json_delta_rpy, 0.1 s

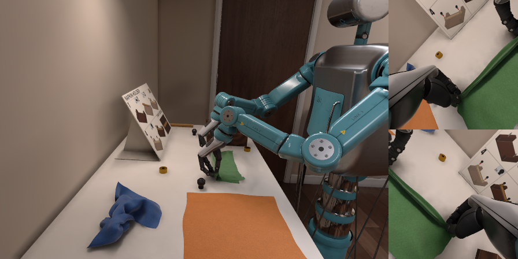R 531 -125 25, -26 0 -97, 96 7 -26, 0, tips 14 38 124, 20 52 125, 4 52 124. L 531 91 26, -26 0 -97, -96 7 26, 0, tips 14 -37 125, 21 -50 126, 4 -51 125. Base. Camera 605 895 436, 0 -95 -30, -100 -2 4

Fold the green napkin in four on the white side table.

{"right": {"grip": 0.44, "thumb": {"thumb_x": 0.0, "thumb_y": -3.3, "thumb_z": 0.4}, "index": {"index_x": 0.9, "index_y": -0.2, "index_z": 0.9}}, "left": {"grip": 0.46, "thumb": {"thumb_x": -0.1, "thumb_y": 2.8, "thumb_z": -0.8}, "index": {"index_x": -0.7, "index_y": -2.2, "index_z": -0.2}, "middle": {"middle_x": -0.1, "middle_y": -1.3, "middle_z": -0.1}}}
